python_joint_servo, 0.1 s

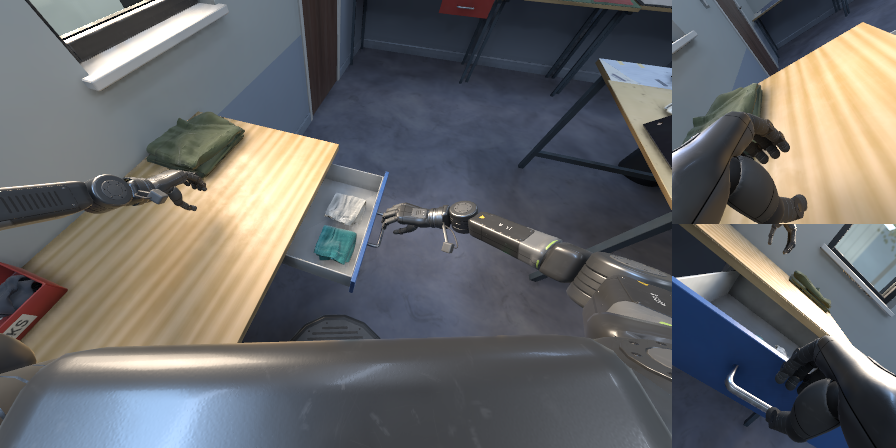R joints 38 51 -70 76 -39 37 81, 442 -199 765, 14 37 -92, 33 86 39, 28, tips 15 25 125, 21 69 126, 4 69 125, -13 69 122, -27 71 109. L joints 108 69 -147 92 125 -3 -20, 496 407 888, 14 -16 -98, -96 20 -17, 52, tips 15 -13 124, 21 -80 125, 4 -80 125, -13 -80 121, -27 -83 109. Torso joints 348. Base. Head -1 58. Camera 65 -1 1425, 52 -1 -85, -3 -100 0
right.servo_j([0.658, 0.890, -1.218, 1.330, -0.688, 0.648, 1.409])
right.gripper.move(0.028)
right.move_thumb(0.015, 0.025, 0.125)
right.move_index(0.021, 0.069, 0.126)
right.move_middle(0.004, 0.069, 0.125)
right.move_ring(-0.013, 0.069, 0.122)
right.move_little(-0.027, 0.071, 0.109)
left.servo_j([1.890, 1.197, -2.560, 1.605, 2.177, -0.049, -0.345])
left.gripper.move(0.052)
left.move_thumb(0.015, -0.013, 0.124)
left.move_index(0.021, -0.080, 0.125)
left.move_middle(0.004, -0.080, 0.125)
left.move_ring(-0.013, -0.080, 0.121)
left.move_little(-0.027, -0.083, 0.109)
torso.move(0.348)
base.move(0.000, 0.000, 0.000)
head.move(-0.026, 1.015)

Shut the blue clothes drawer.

right.servo_j([0.655, 0.867, -1.219, 1.307, -0.690, 0.644, 1.401])
right.move_index(0.021, 0.068, 0.126)
right.move_middle(0.004, 0.068, 0.125)
left.servo_j([1.888, 1.197, -2.558, 1.605, 2.178, -0.050, -0.346])
left.move_ring(-0.013, -0.081, 0.121)
